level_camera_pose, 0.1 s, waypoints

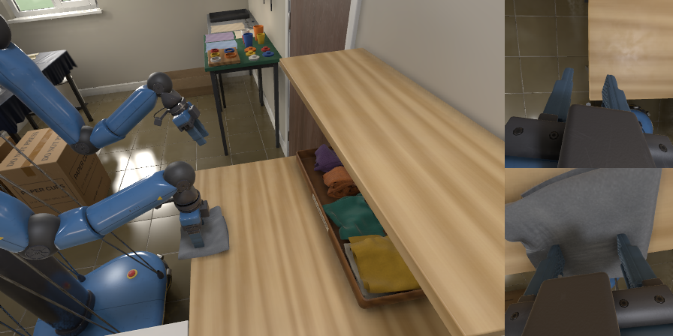R -209 653 491, 0 100 0, 14 0 -99, 69. L -218 532 811, 42 91 -1, -4 0 -100, 39. Base. Camera 668, -5 65 76, 100 8 0
R448663373500600500514500401069 L445633453542591499496500400039 B500500500

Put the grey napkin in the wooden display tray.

R447663372500600499514499401069 L445633453542591499497500400039 B501500500
